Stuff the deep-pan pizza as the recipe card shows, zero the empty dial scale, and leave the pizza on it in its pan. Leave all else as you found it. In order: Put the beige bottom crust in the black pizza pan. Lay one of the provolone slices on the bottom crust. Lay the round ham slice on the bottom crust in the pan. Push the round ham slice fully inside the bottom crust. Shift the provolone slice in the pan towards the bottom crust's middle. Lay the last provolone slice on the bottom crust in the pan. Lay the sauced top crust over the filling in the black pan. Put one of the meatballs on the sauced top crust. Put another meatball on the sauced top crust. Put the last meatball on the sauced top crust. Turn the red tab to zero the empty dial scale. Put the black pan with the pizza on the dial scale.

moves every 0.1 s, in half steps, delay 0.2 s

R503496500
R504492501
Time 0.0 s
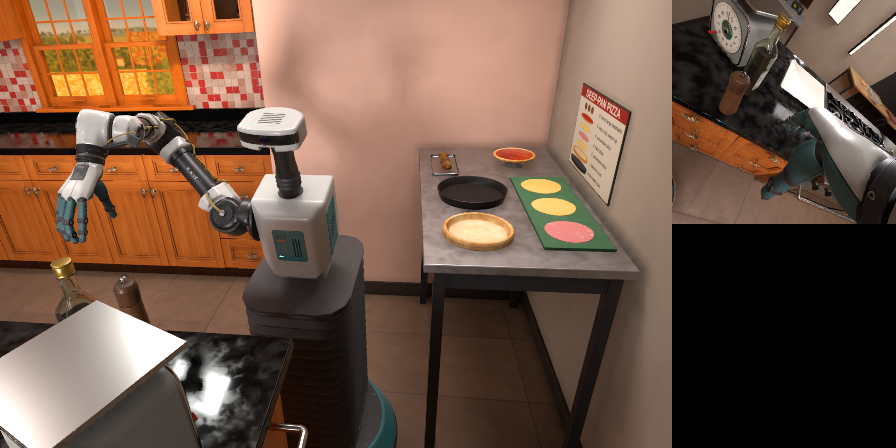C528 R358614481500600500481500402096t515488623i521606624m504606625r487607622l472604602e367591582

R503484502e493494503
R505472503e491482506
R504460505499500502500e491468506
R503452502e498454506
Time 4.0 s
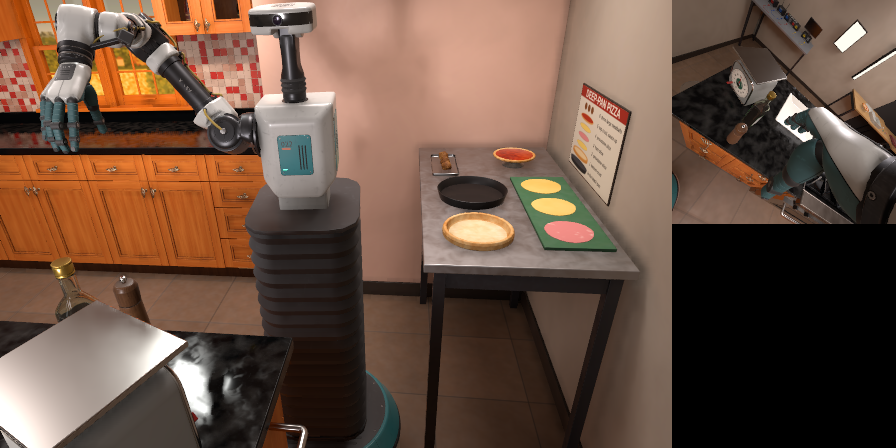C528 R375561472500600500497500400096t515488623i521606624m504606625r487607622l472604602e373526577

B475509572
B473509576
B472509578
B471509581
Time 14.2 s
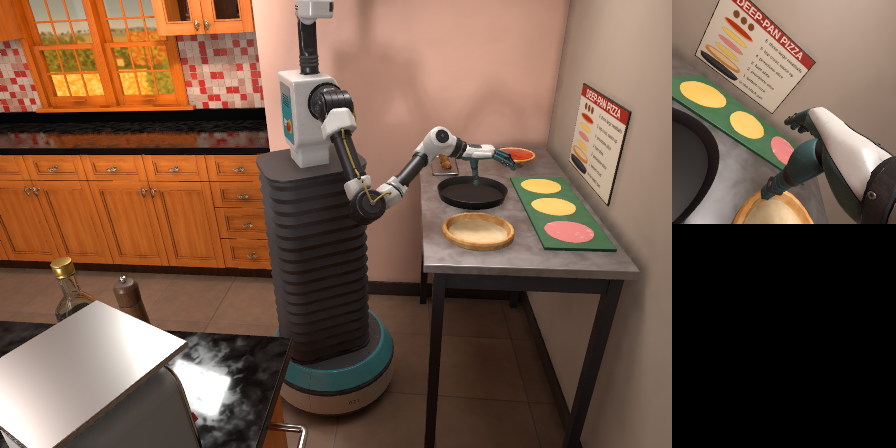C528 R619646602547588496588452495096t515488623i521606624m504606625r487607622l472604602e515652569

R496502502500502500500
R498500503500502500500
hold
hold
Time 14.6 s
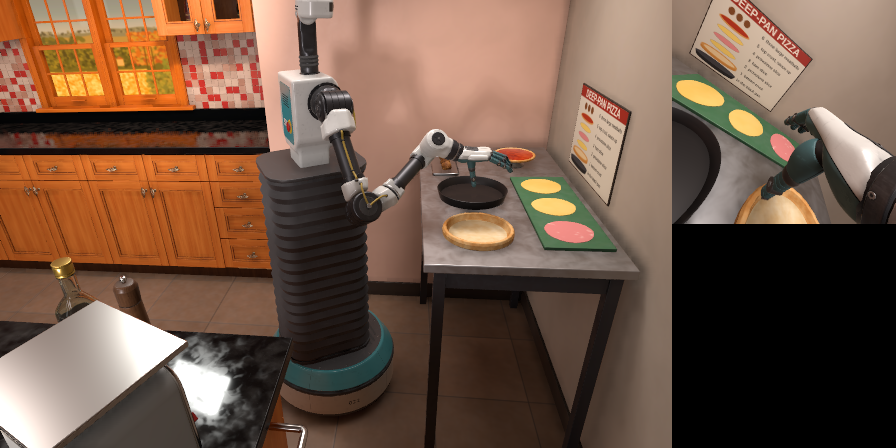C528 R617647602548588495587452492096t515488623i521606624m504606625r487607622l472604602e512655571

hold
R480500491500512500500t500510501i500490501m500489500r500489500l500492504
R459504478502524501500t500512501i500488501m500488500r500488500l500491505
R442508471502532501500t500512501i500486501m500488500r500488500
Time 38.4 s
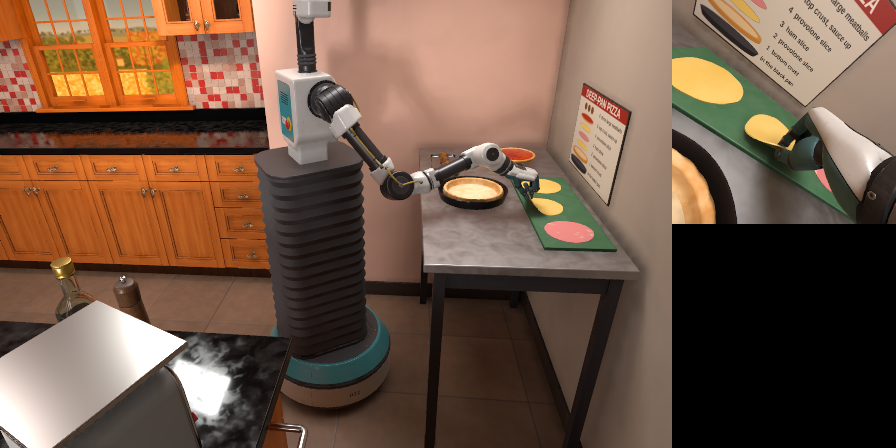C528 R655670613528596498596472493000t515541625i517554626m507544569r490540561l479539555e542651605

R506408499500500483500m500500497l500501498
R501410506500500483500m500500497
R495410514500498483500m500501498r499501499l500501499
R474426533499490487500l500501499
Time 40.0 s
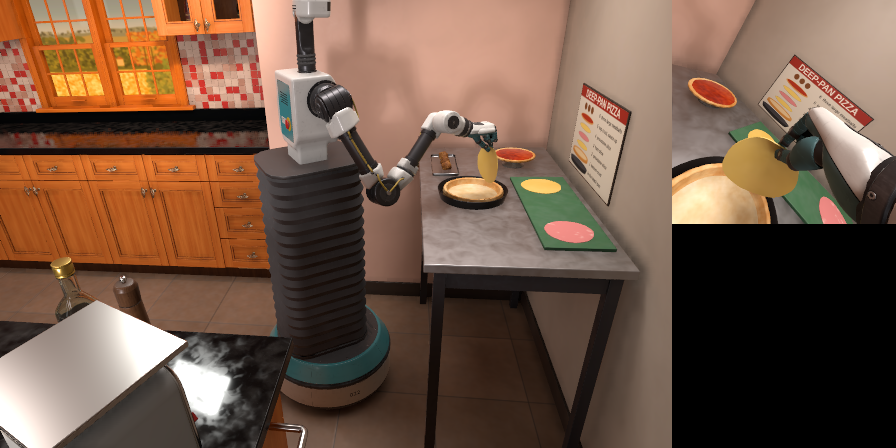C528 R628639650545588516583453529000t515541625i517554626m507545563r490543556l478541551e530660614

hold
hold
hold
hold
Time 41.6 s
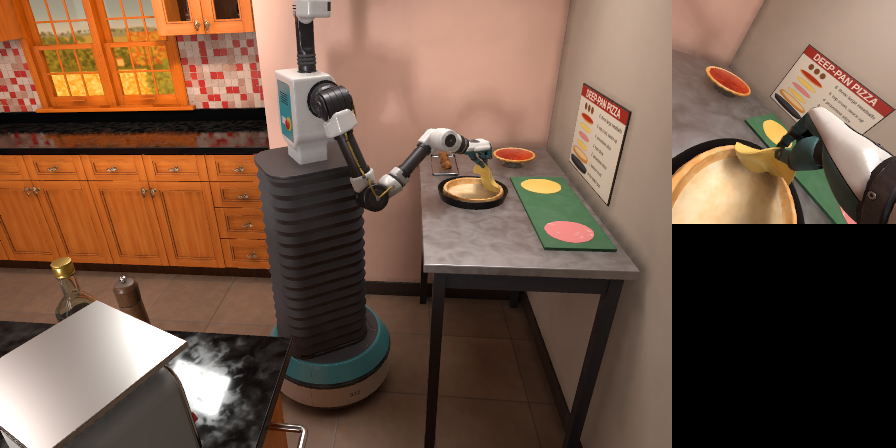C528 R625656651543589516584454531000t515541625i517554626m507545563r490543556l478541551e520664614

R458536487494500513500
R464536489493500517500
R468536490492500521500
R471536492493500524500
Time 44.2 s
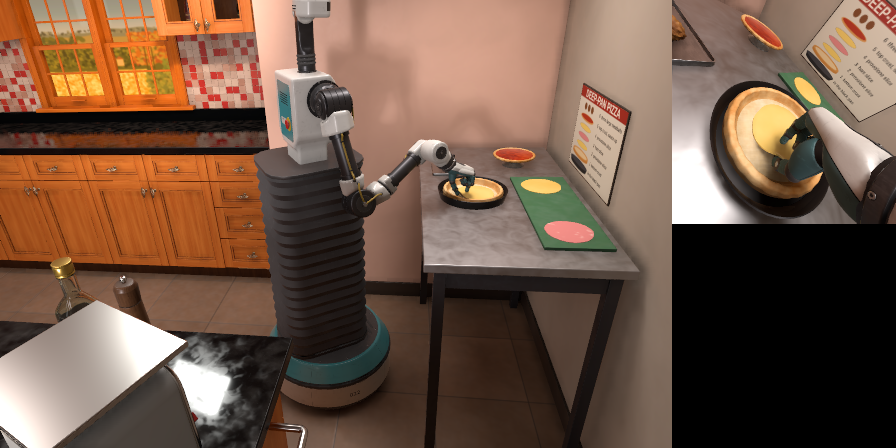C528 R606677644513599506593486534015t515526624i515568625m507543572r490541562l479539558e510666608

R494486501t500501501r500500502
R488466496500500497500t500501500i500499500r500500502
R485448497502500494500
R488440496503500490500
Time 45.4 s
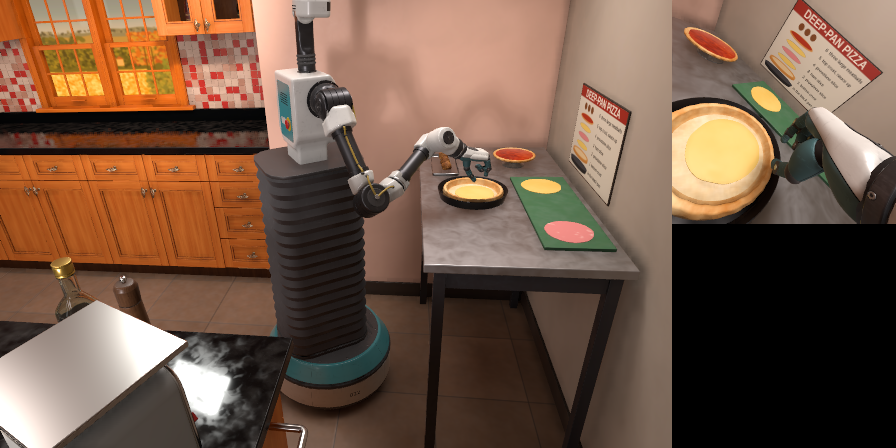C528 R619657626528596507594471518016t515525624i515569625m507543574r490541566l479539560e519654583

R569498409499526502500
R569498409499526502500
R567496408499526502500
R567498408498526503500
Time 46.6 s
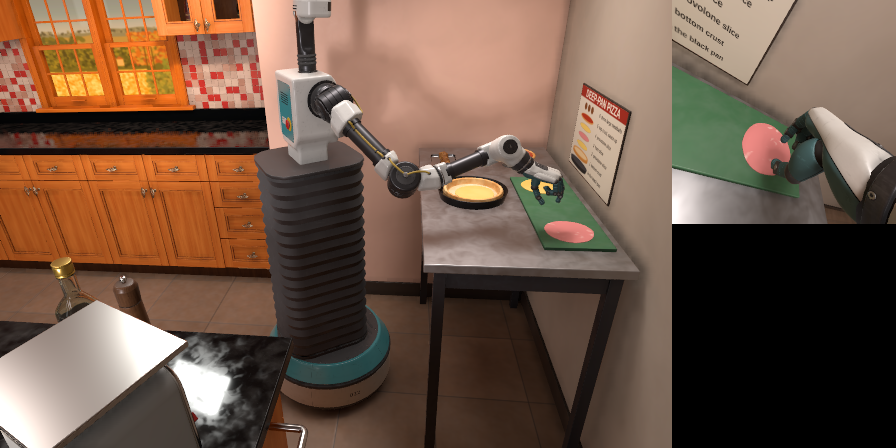C528 R656658574523597494593477471016t515525624i515569625m507543574r490541566l479539560e544637583

hold
R496498502
hold
R497498500
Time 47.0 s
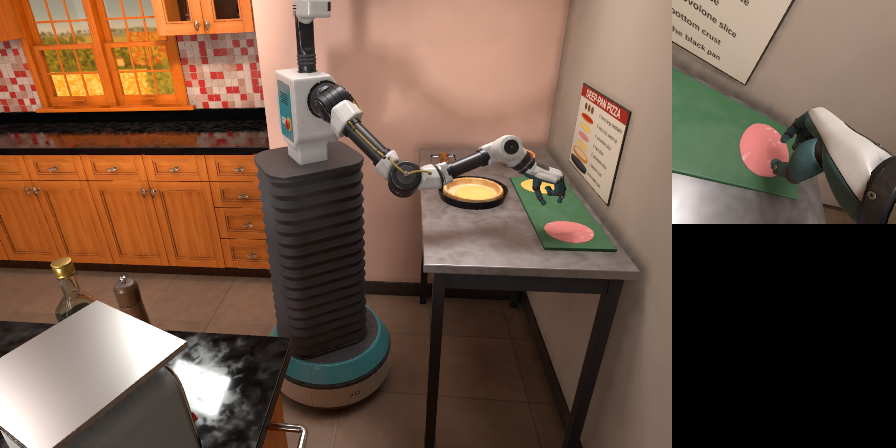C528 R657658574523597493593476471016t515525624i515569625m507543574r490541566l479539560e544637583

R504512498501500508500
R510528493506500516500
R515544489507502525500
R516550487508502527500
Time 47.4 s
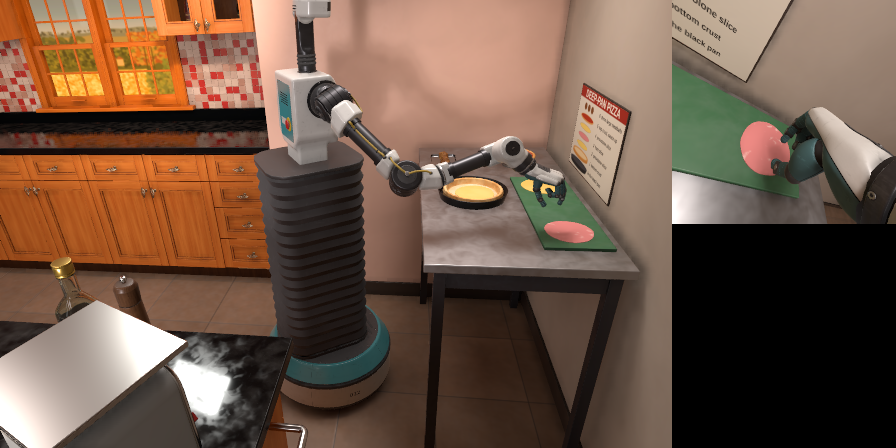C528 R657660573519598494593480471016t515525624i515569625m507543574r490541566l479539560e545637585

R516548492508500527500
R512540494507500522500
R505532496504500512500
R500528497
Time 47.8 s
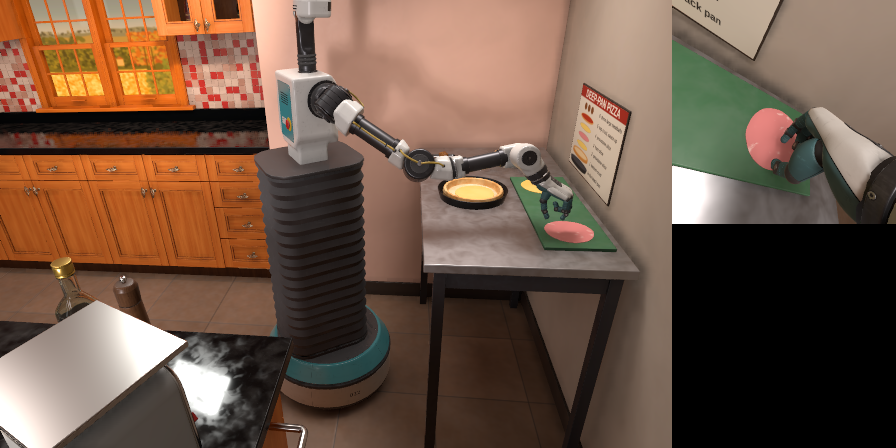C528 R660671571501600500595500469016t515525624i515569625m507543574r490541566l479539560e557630595

R496522499
R496518502
R496512502
R496506502
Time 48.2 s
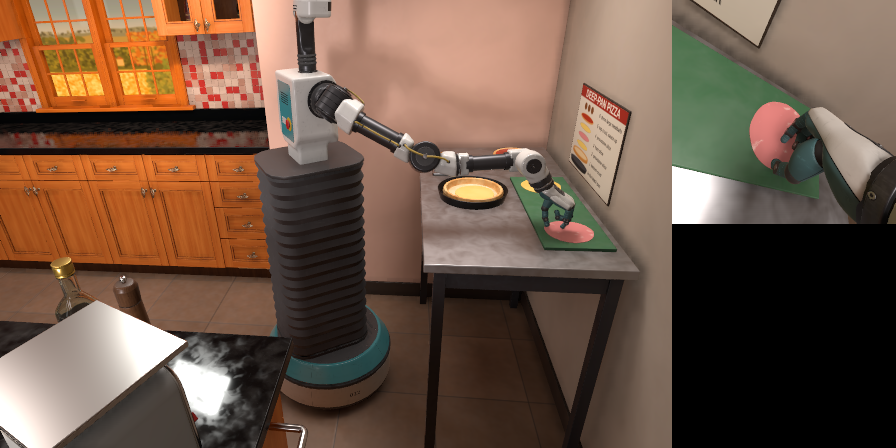C528 R661677570497600502595504469016t515525624i515569625m507543574r490541566l479539560e562626600

hold
hold
R489502502t501505499i501496500m500501499r500500499l500500499
R478502507500500497500t501510498i501491498m500500497r500500497l501500497
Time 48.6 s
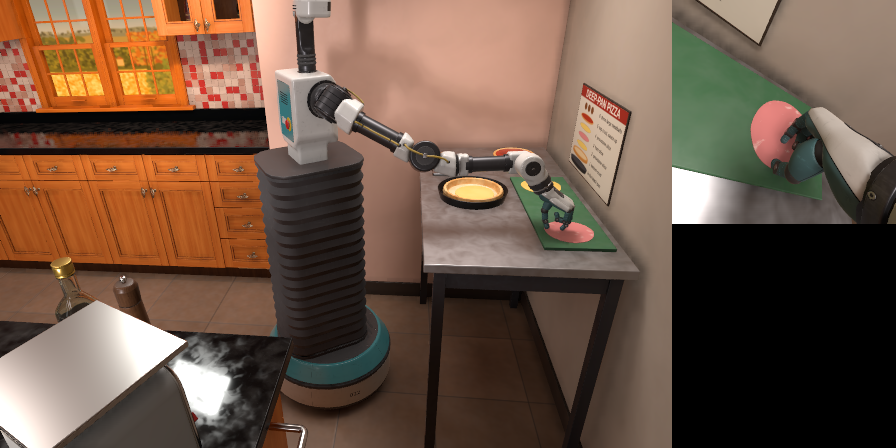C528 R661679570498600501595503469016t515525624i515568625m507543574r490541566l479539560e562626601

R467502509499500494500t501512497i502488497
R460502511497500493500t499496501i499502501m499500501r500500501l500500501
R460500511497500493500t499491502l500500502
R463502511497500493500t499487503i499509502m500500502
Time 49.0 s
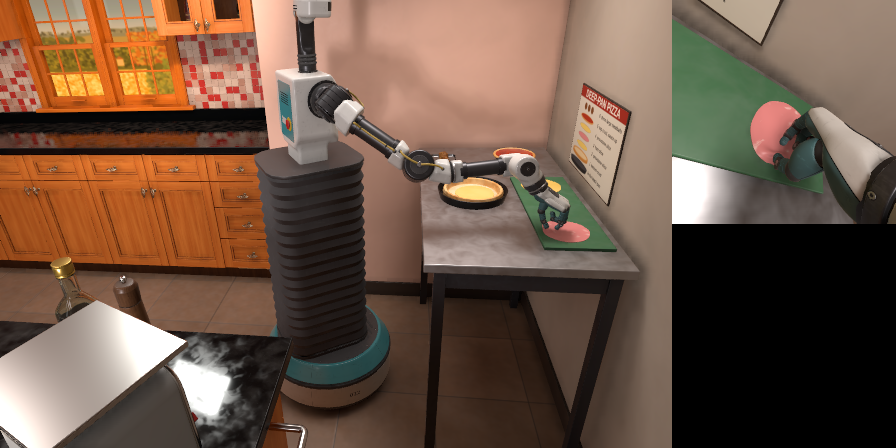C528 R658679571501600500595500469003t516535622i516562623m507543571r490541563l479539557e556632596

R465504512497500493500t499488502m500500501r500500501
R465506512497500493500t499488502i500501500
R466506510499502492500t499487502i500499500
R470504508499502492500t500496501
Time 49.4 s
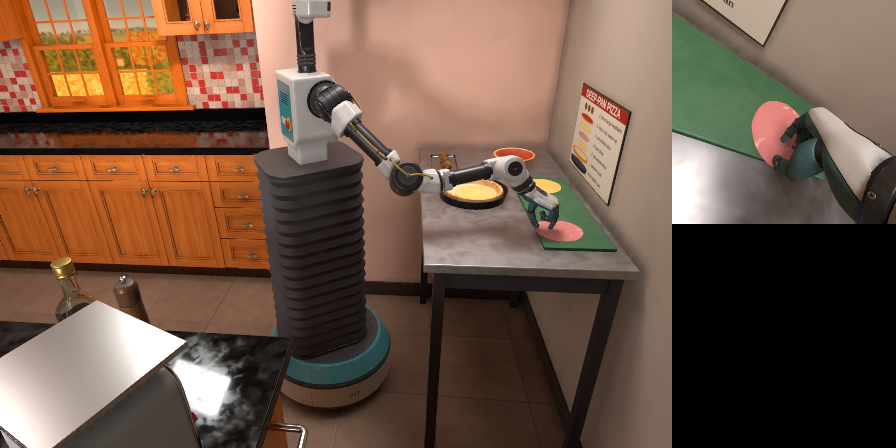C528 R652679573506600498595493470014t515528624i515570626m506543574r490541566l479539560e546639589

R475506507498500489500t500503500i500495499
R481506506495500482500t501506499i500494499
R485506504493500478500i500493499
R487506505492500480500
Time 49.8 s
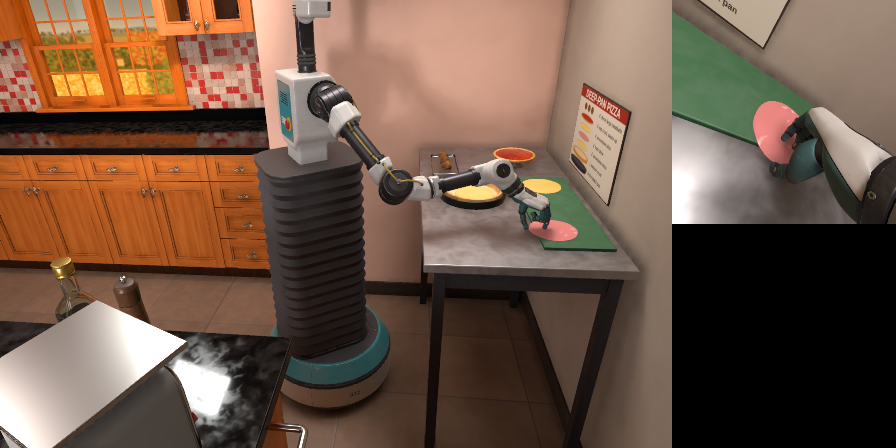C528 R647679574515599496594485469022t515521625i515573626m506543574r490540566l479539560e538643583

R490504503495500487500i501494499
Ri501494499
hold
hold
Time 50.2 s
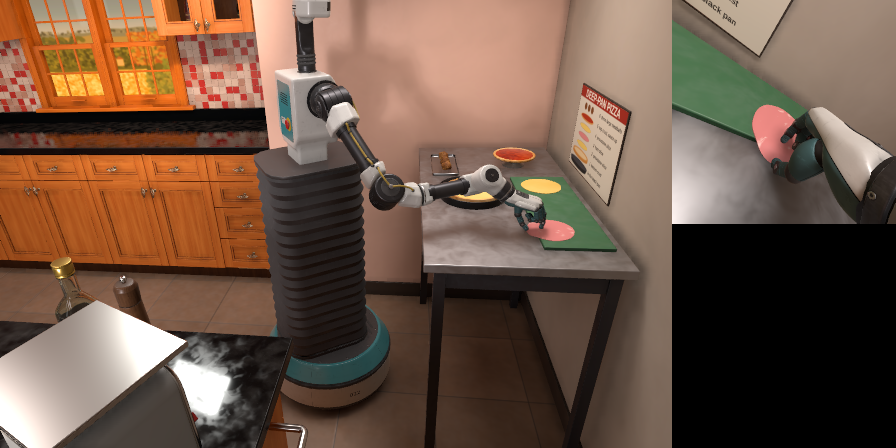C528 R646680575527596491591472470015t515526624i515568625m506543574r490540566l479539560e531645580

R499500502500500500500t500503501i500495500
R500500503i500496500
R502498501i500496500
R503498500t499505500i500495500
R504496501t499506500i500495500
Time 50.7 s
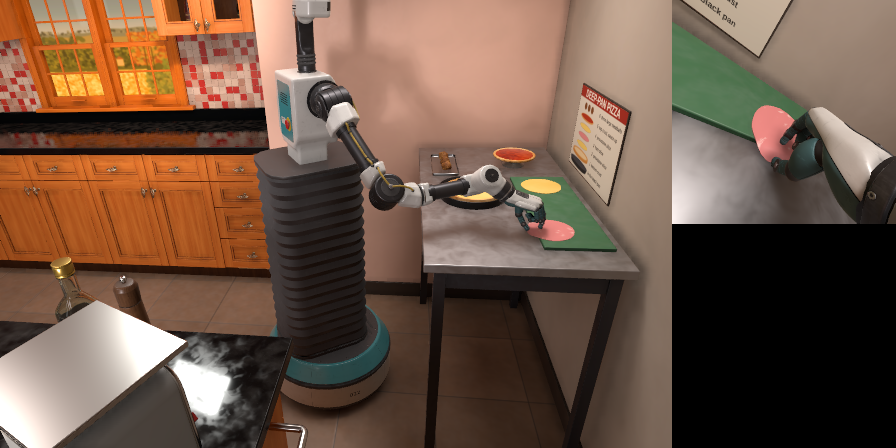C528 R646680575527596491591471470011t515528625i515565625m506543574r490540566l479539560e530645580

R504496501t500506500i501495500
R503498500t500506500i500494500
Rt500506500
R499498502t500506500i501494500
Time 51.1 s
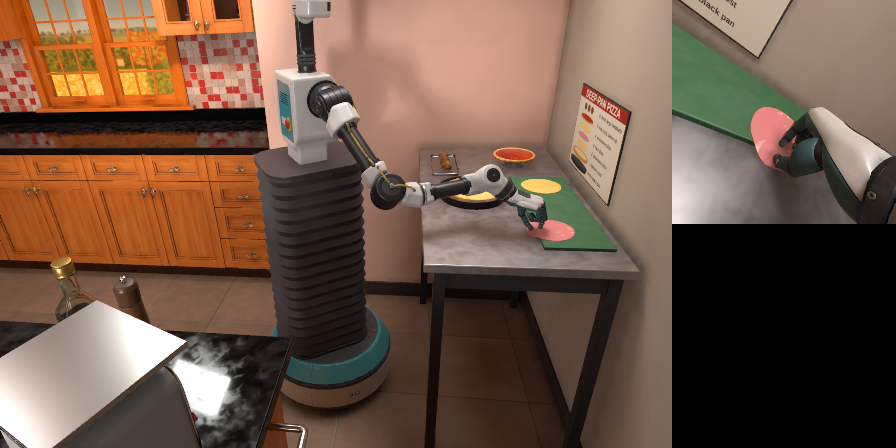C528 R648680574527596491591472470003t515534625i516560626m506543574r490540566l479539560e532645581

Rt500506499i501493499
Rt500508499i501492499
Rt500508499i500496499
Ri501495499
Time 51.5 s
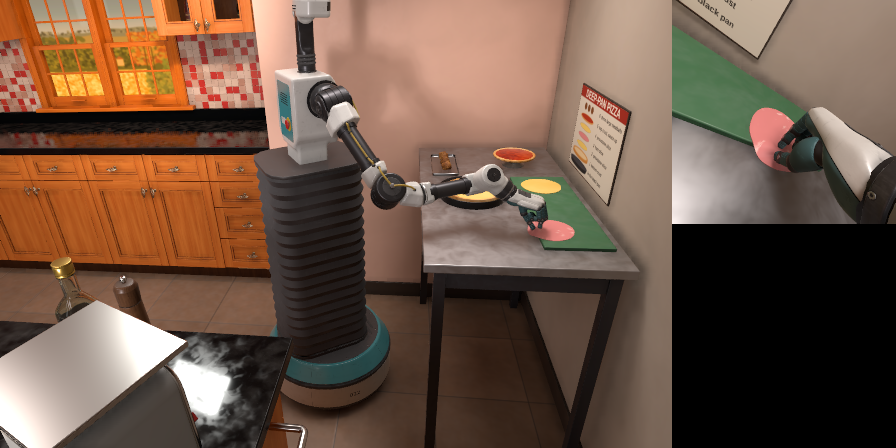C528 R648679574527596491591471470000t515538625i516557627m506543574r490540566l479539560e532645581

Rt501512496i502487496m500500499r500500499l500500499
Rt502519492i504479492m500500497r500500497l500500497
R500498500t503525489i505474489l501500497
R503476500m500500497r500500497
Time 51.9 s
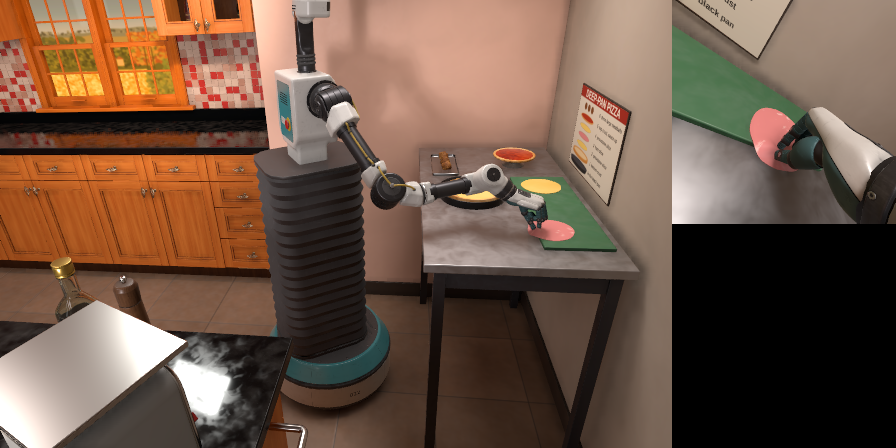C528 R648679574527596491591471470000t514540625i516556627m506543573r490541565l479539559e532645581

R506452499m500500497r500500497l501501497
R508430499m500500497
R508424499500500497500m500500497r500500497
R507414500497500490500m500500497r500500497l500500498
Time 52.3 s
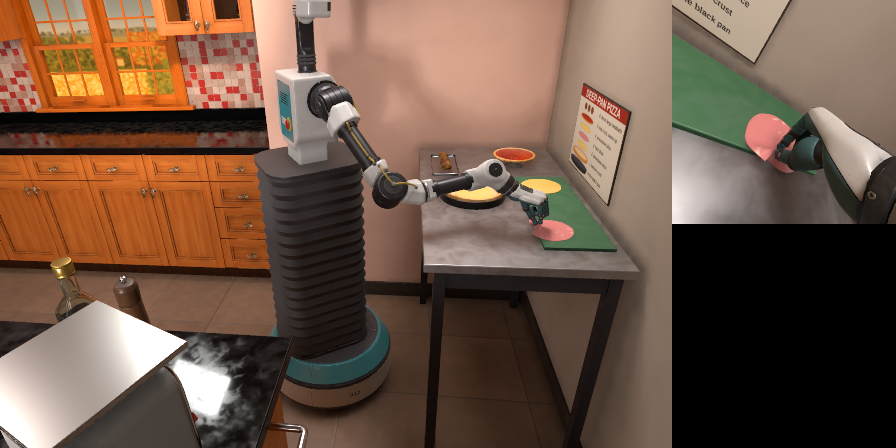C528 R649674574527596492591472470000t515541625i516554626m506543569r490540561l479540555e533644579

R506408499495500487500m500500497l500500498
R506404499494500484500m500500497r500501497l500500498
R505404503495500482500m500500497l500501498
R498408520494496484500m500501498
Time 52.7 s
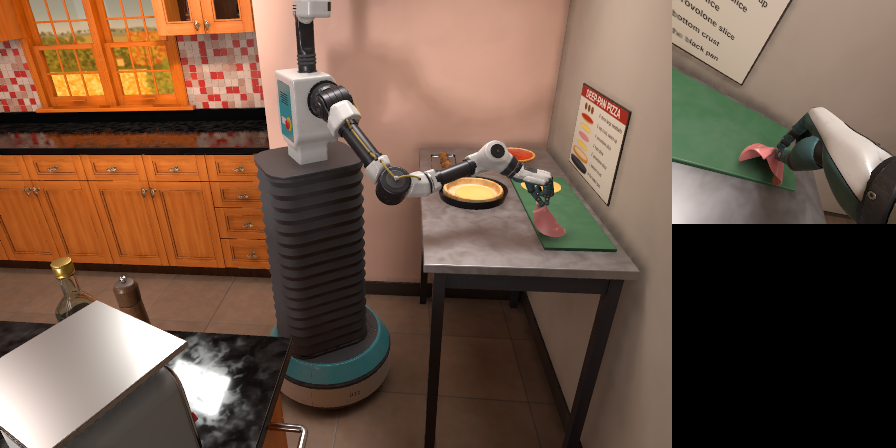C528 R651656573533594489589465471000t515541625i516554626m506543566r491540558l479540553e535638575

R490418542496490488500r499501499
R478442573497482493500m500501499l500501499
R469470596500476497500r499502499
R464488607501472498500
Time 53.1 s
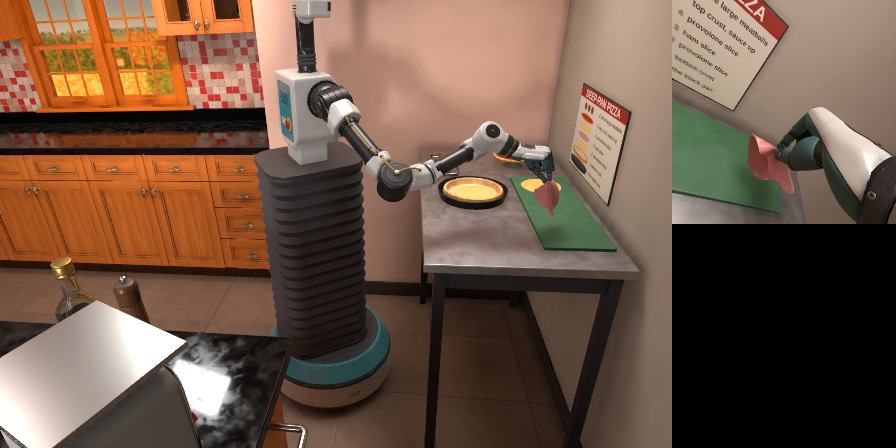C528 R651639579543589488586455476000t515541625i516554626m506544563r490542556l479541551e535633570

R464494609500472500500
R463496611500472500500
R463496611501472498500
R463496611501472498500
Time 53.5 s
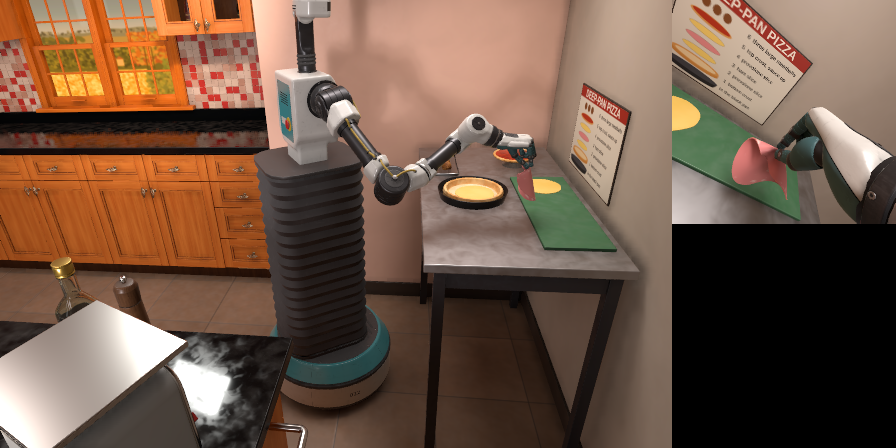C528 R644637601545589497589454493000t515541625i516554626m506545563r490543556l478542551e533637573

R464496609500472500500
R466496611500472500500
R466498611500472500500
R465504608500474500500
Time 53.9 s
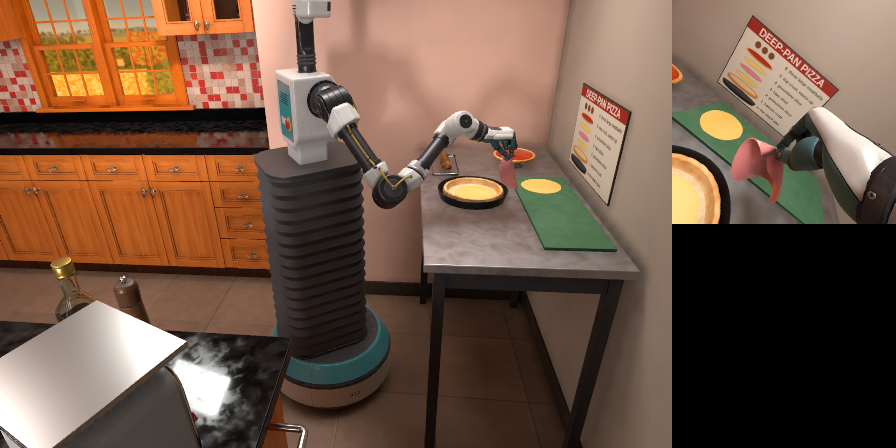C528 R637637624546589506588454511000t515541625i516554626m506545563r490543556l478542551e533648587

R466506601501476498500
R472506581501480498500
R480506557500486500500
R488504531500492500500
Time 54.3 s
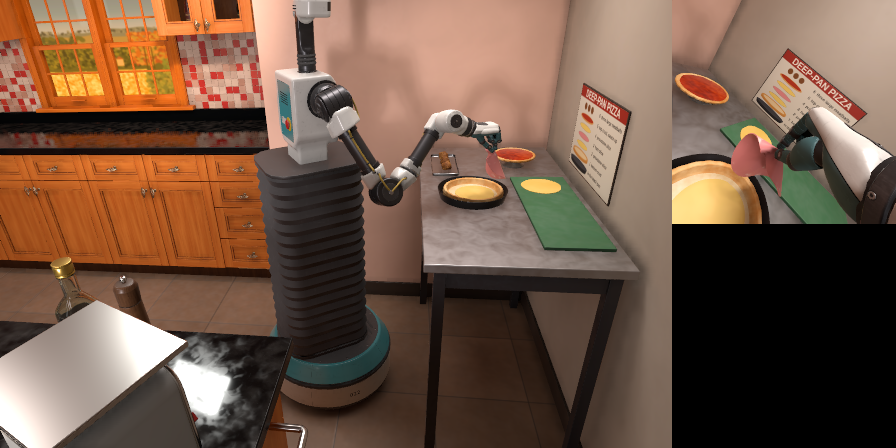C528 R630638646545588514584453526000t515541625i516554626m506545563r490543556l478542551e532658608

R495502514500496500500
hold
hold
hold
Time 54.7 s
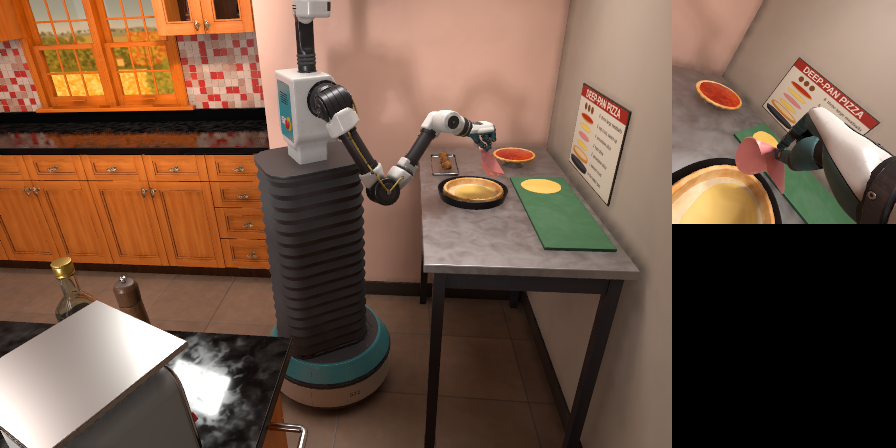C528 R628639651544588516583453531000t515541625i516554626m506545563r490543556l478542551e531660616

hold
hold
R496496502
hold
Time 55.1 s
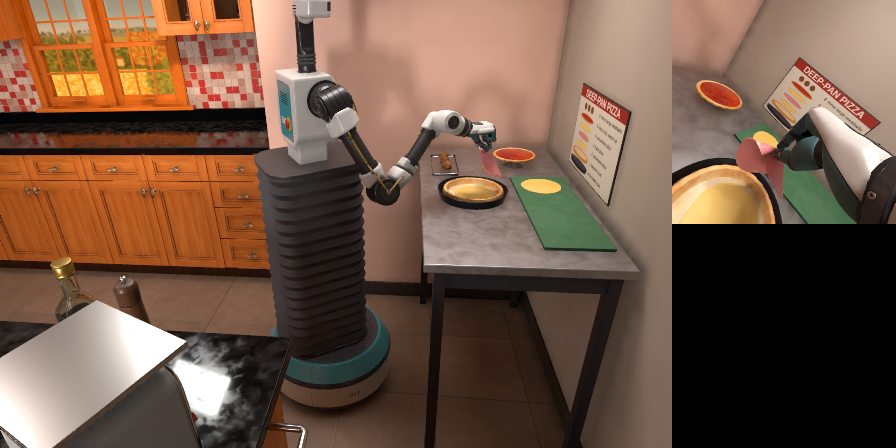C528 R629639652544588517583453531000t515541625i516554626m506545563r490543556l478542551e531660617

R496496502
hold
hold
hold
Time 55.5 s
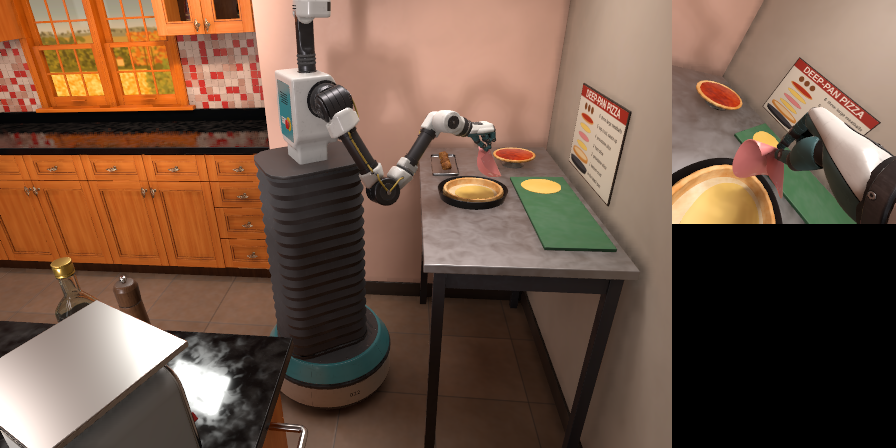C528 R628639652544588517583453531000t515541625i516554626m506545563r490543556l478542551e531660617

hold
hold
hold
R497500500
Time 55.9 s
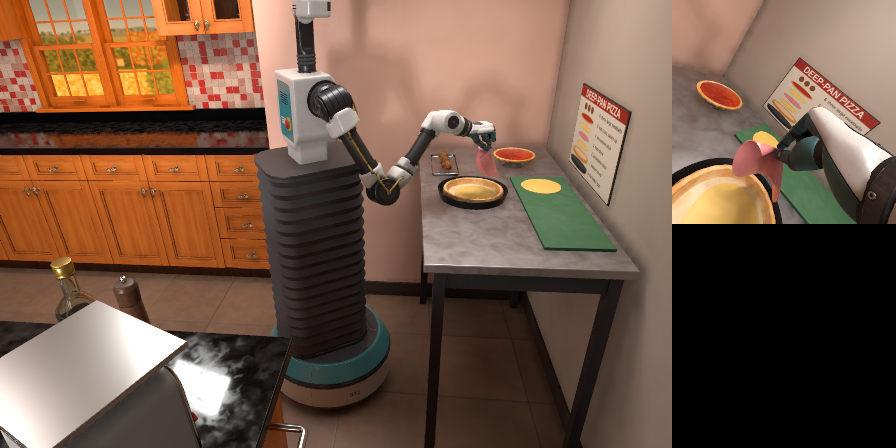C528 R628639652544588517583453531000t515541625i516554626m506545563r490543556l478542551e531660617

R499520502
R500542503
R499556504
R494556501
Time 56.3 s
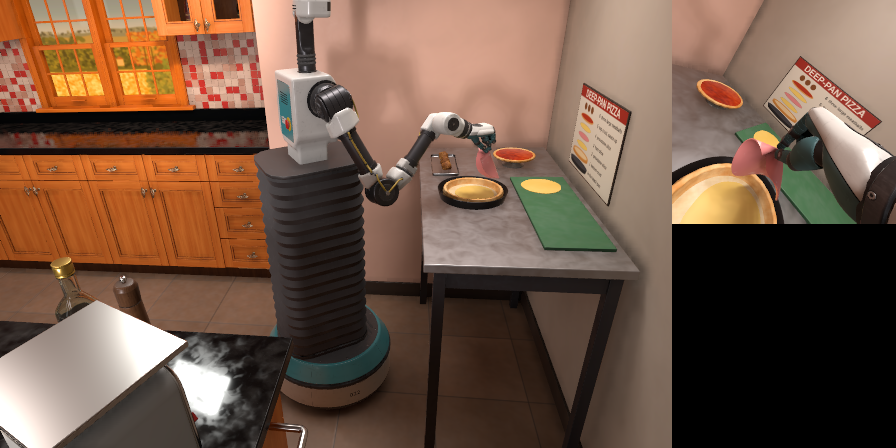C528 R628642652544588517583453531000t515541625i516554626m506545563r490543556l478542551e530660616

R479554495499500502500
R465546490498500506500
R456540486498500506500
R452536485497500508500
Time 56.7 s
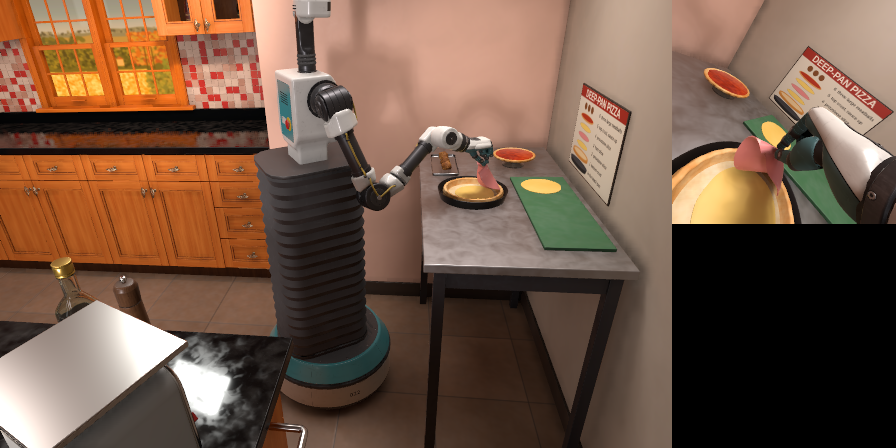C528 R626655651543589516583454531000t515541625i516554626m506545563r490543556l478542551e522663615

R453538484496500509500
R458536487495500511500
R464536489493500517500
R470534491492500521500
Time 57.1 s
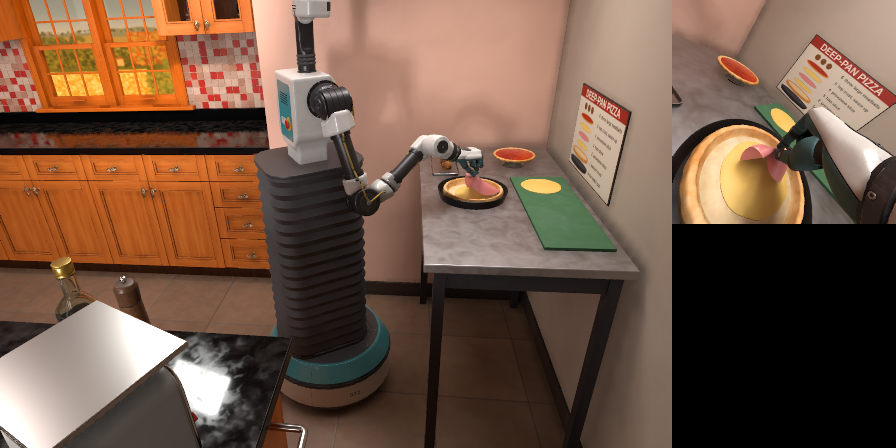C528 R617663647537592514586460532000t515541625i516554626m506545563r490543556l478542551e513666609

R471536492491500523500
R473536493491500523500
R475534494491500523500
R479526495493500520500
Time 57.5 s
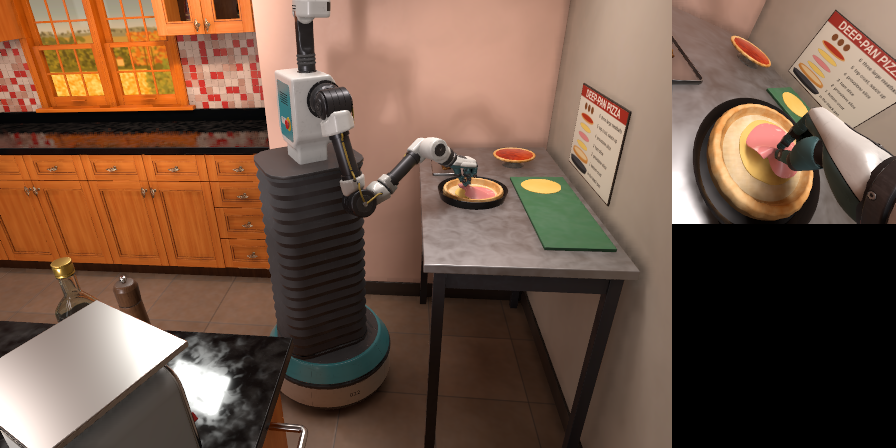C528 R610671645524597509591475534000t515541625i516554626m506545563r490543556l478542551e510666608

R487514498
R494504498
R497498500499500502500
hold
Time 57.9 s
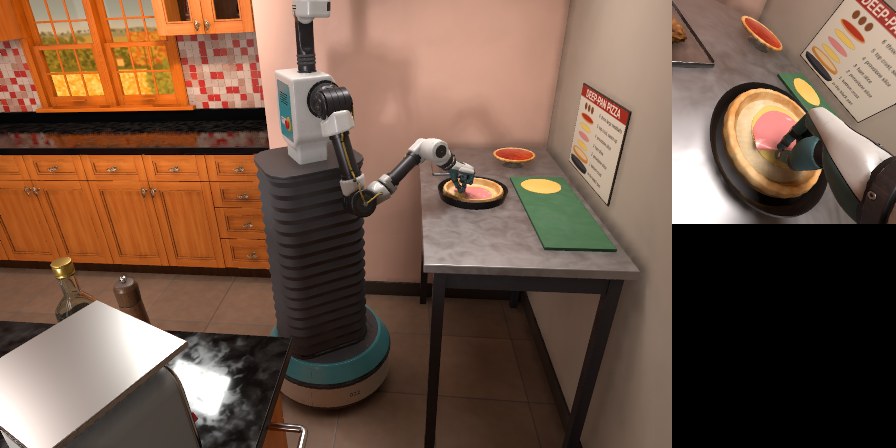C528 R606676644513599505593486534000t515541625i516554626m506545563r490543556l478542551e510666608

hold
R499498502
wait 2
R502500501
hold
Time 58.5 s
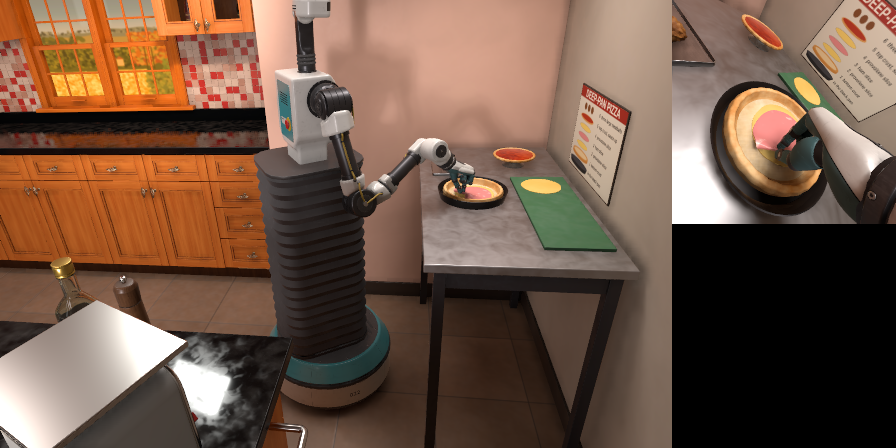C528 R606676643513599505593486534000t515541625i516554626m506545563r490543556l478542551e510666608

R499498502
hold
hold
hold
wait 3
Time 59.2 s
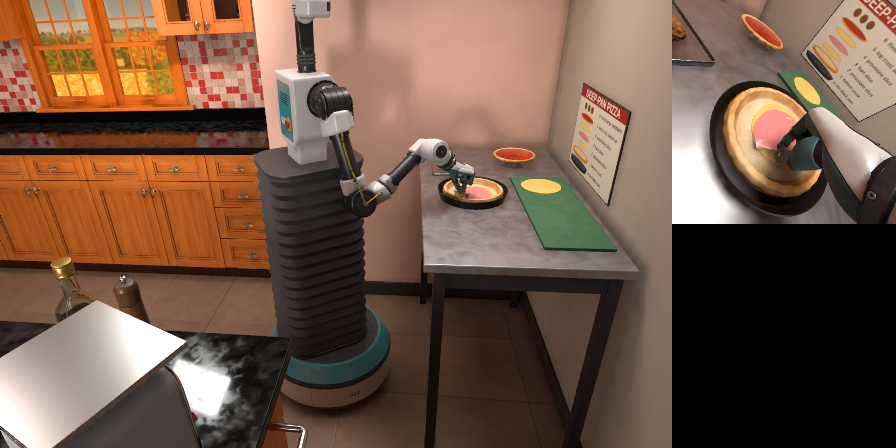C528 R606676643513599505593486534000t515541625i516554626m506545563r490543556l478542551e510666608

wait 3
Rt502518493i503481492m500500501r500500501l500500501
Rt501502497i501496497m500498504r500500503l500499503
Rt500488499i497513500m500501508r500499506l501497506
Rt501481501i494518501m500499510r500498506l501498505
Ri497516500
Ri499507500r500500503l500500502
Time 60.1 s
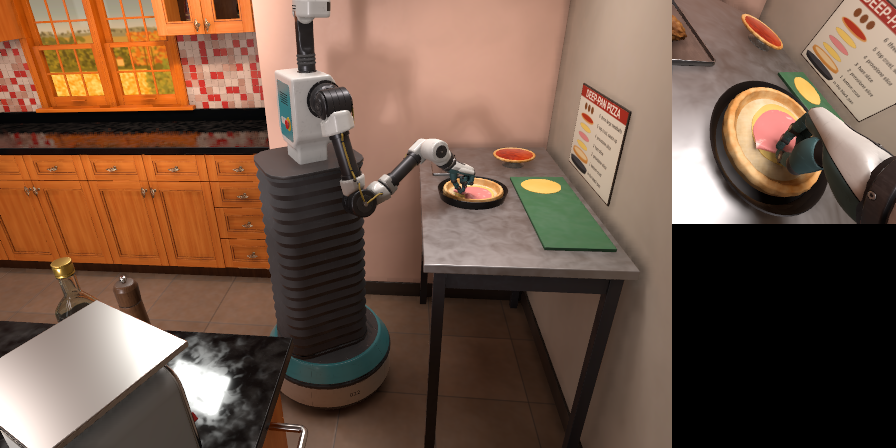C528 R606676643513599505593486534000t515537623i517558625m506544568r490542560l478540555e510666608

Rt500497500r500500502l500500502
Ri499501500r500500502
Rl501500502
R499496502r500499501
R494484501501500498500r500499501
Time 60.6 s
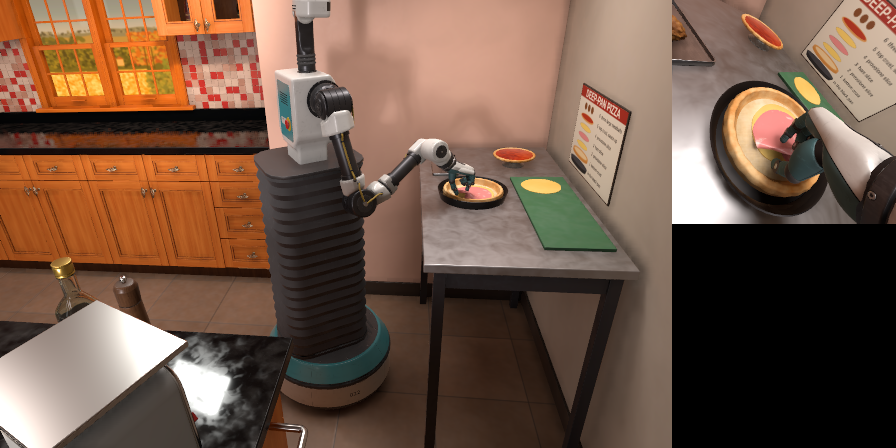C528 R606676643513599505593486534016t515525624i516569626m506543574r490541564l478539558e510666608

R488464499501500496500
R485450497502500494500r500500501
R490444497504500491500
R507438497506500485500
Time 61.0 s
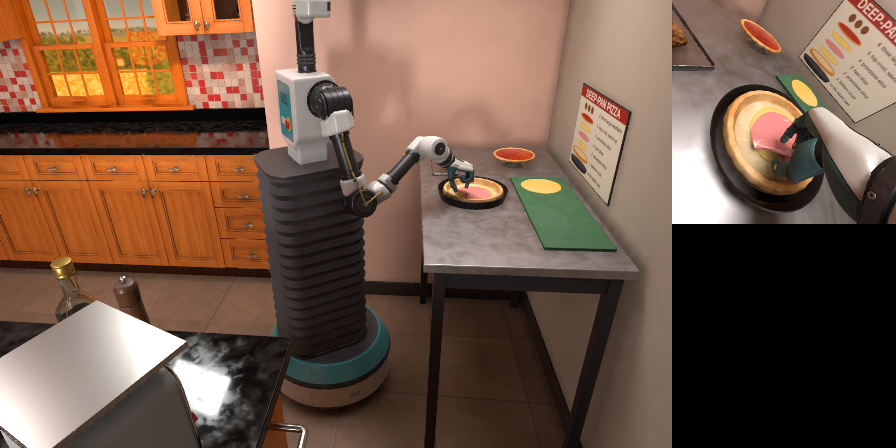C528 R605672643515599506593484534016t515525624i515569625m506543574r490540565l479539559e510666607

R527428500509500477500
R556436493507506480500
R584460486502514494500
R600480480499520502500
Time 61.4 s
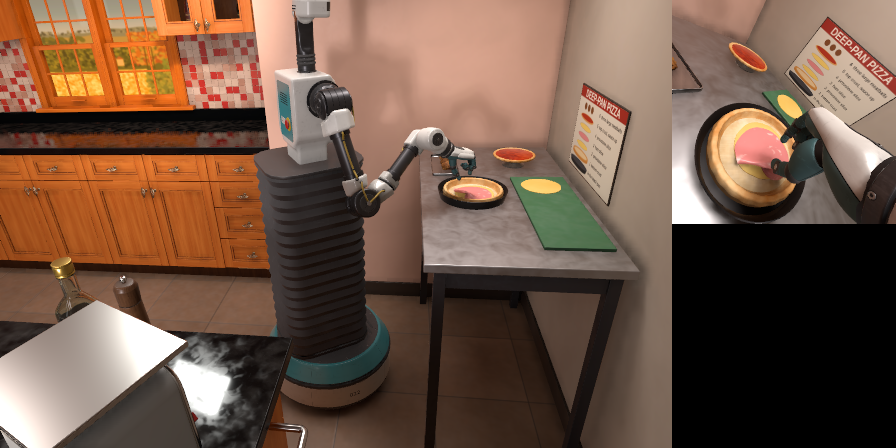C528 R608659642527596510590472533016t515525624i515569625m506543574r490541566l479539559e513663601

R607488477499520504500
R607492477499520504500
R605490476498520503500
R603490475499520502500
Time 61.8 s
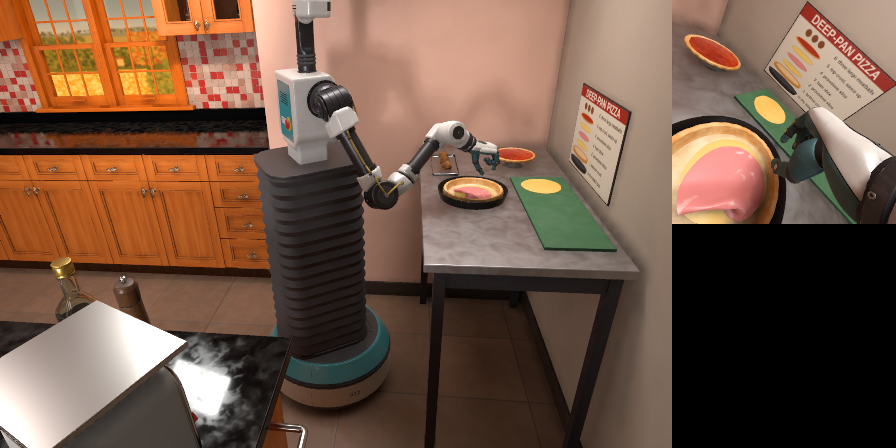C528 R629655637526596507594473521016t515525624i515569625m506543574r490541566l479539560e528659605

R601492476499518502500
R588492479499516502500
R570494484499514502500
R540494492497508500500
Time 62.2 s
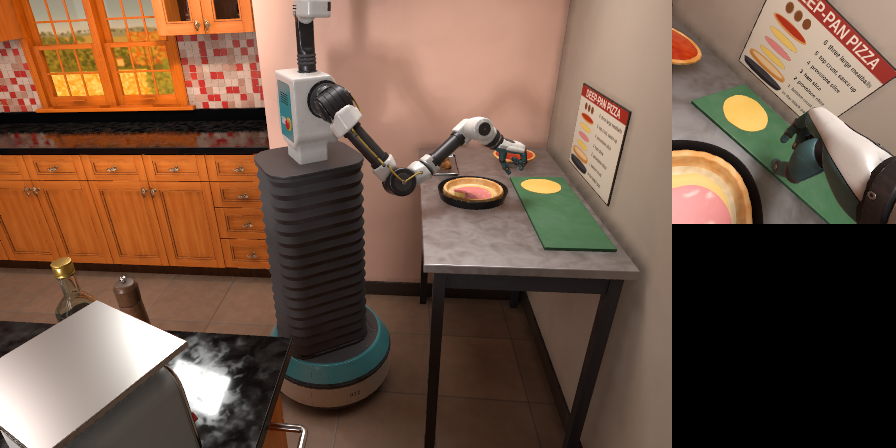C528 R651654632524597503597475508016t515525624i515569625m506543574r490541566l479539560e544651613

R514496498
hold
hold
hold
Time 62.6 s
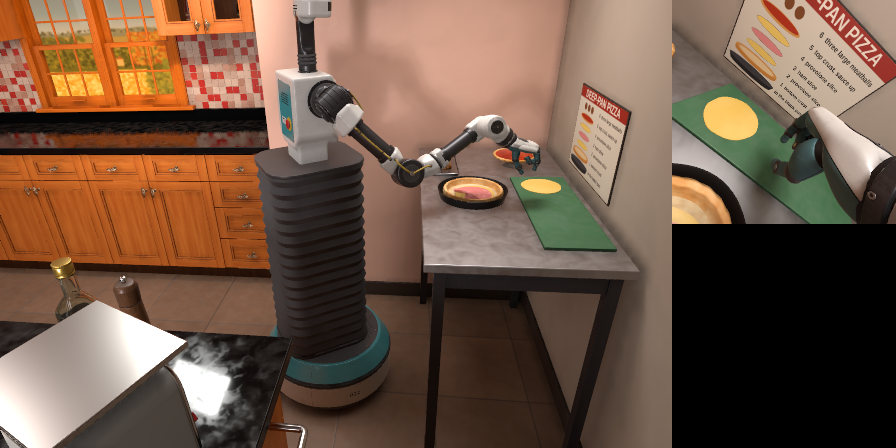C528 R658654630524597501597476504016t515525624i515569625m506543574r490541566l479539560e551645618

B501501499
B505507497
B511517493
B518528488
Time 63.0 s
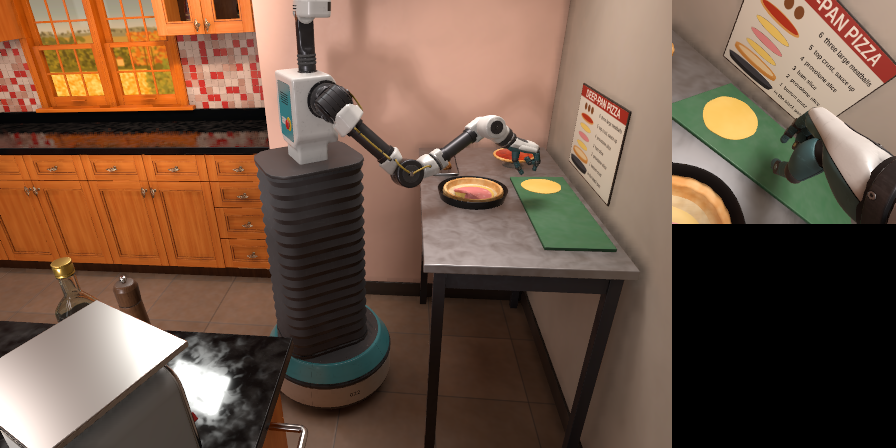C528 R658654630524597501597476504016t515525624i515569625m506543574r490541566l479539560e551645618

B524537484
B529545481
B533549479
B535552478
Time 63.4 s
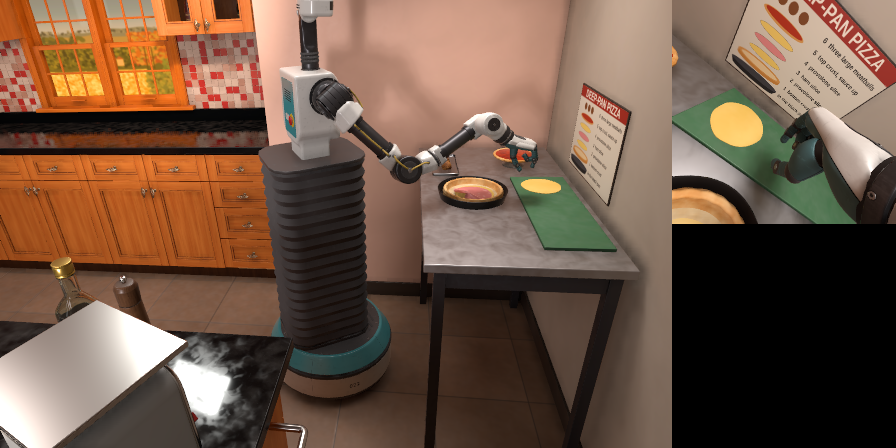C528 R659654638524597500597476500016t515525624i515569625m506543574r490541566l479539560e552646630

B535552478
B533550478
B530545480
B526539483
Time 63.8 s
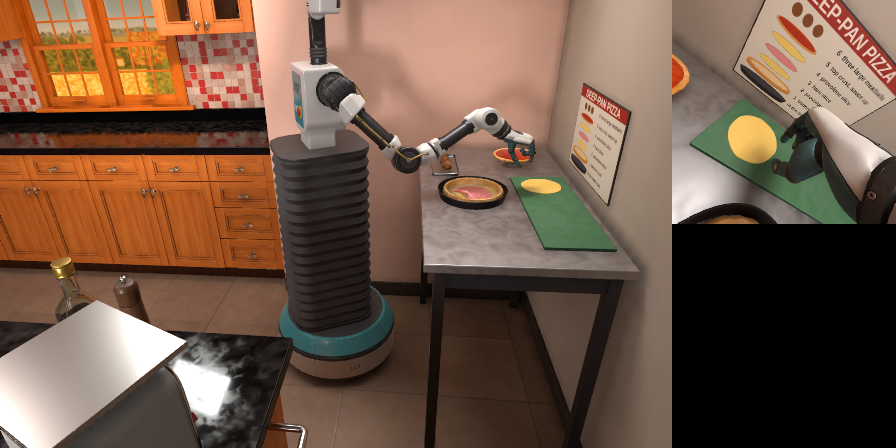C528 R663654653524597498597476493016t515525624i515569625m506543574r490541566l479539560e555645650

B521531487
B514521491
B507511495
hold
